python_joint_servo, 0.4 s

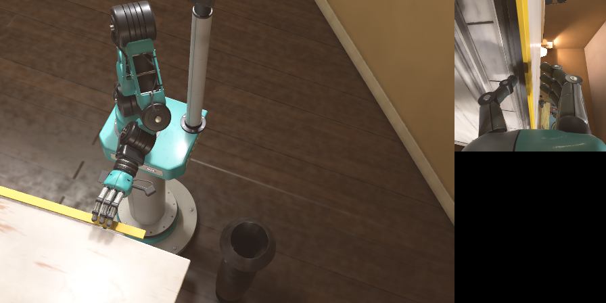R joints -39 3 138 43 -31 33, 483 130 1226, 99 3 -17, 17 1 99, 34, tips 0 -28 122, 19 22 124, 0 22 124, -19 22 123. Camera 871 449 2420, -50 -7 -87, -32 94 10
arm.servo_j([-0.672, 0.059, 2.409, 0.757, -0.538, 0.568])
arm.gripper.move(0.034)
arm.move_thumb(0.000, -0.028, 0.122)
arm.move_index(0.019, 0.022, 0.124)
arm.move_middle(0.000, 0.022, 0.124)
arm.move_ring(-0.019, 0.022, 0.123)

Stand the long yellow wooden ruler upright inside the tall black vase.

arm.servo_j([-0.672, 0.060, 2.408, 0.757, -0.538, 0.567])
arm.gripper.move(0.022)
arm.move_thumb(0.000, -0.019, 0.122)
arm.move_index(0.019, 0.015, 0.123)
arm.move_middle(0.000, 0.015, 0.123)
arm.move_ring(-0.019, 0.015, 0.123)
